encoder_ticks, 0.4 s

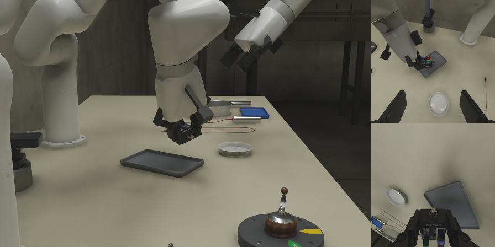R joints 61 25 -20 107 -149 -32 -95, 378 57 99, 17 33 -93, -88 -37 -29, 44. L joints 33 43 -37 66 35 123 -166, 506 159 234, -68 -17 -71, -23 97 -2, 89. Camera 280 -922 349, 10 97 -23, 100 -10 0
2738,2334,1815,3266,348,1687,965,44,2421,2533,1626,2794,2450,3447,156,89

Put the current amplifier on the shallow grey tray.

2689,2489,1869,3121,398,1521,946,35,2421,2534,1626,2792,2450,3448,157,89
